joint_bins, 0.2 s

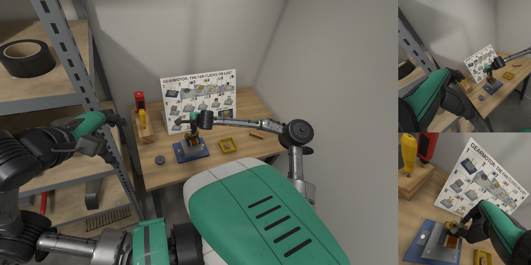R joints 118 28 -98 103 68 -79 82, 546 -11 137, 4 2 -100, 100 -5 4, 2, tips 15 33 124, 16 56 126, 6 45 63, -10 43 56, -22 41 51. L joints 120 71 -29 112 115 -110 52, 277 253 458, 14 -37 -92, -96 17 -21, 90, tips 15 6 125, 21 -99 125, 4 -100 125, -12 -100 122, -28 -99 105. Torso joints 213. Base. Camera -21 163 850, 59 -22 -77, -22 -97 11

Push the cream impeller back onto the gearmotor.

125 128 126 129 124 130 130 0 128 128 128 128 128 128 128 128 128 128 128 128 128 128 128 128 128 128 128 128 128 127 240 128 128 128 128 128 128 128 128 128 128 128 128 128 128 128 128 128 128 128
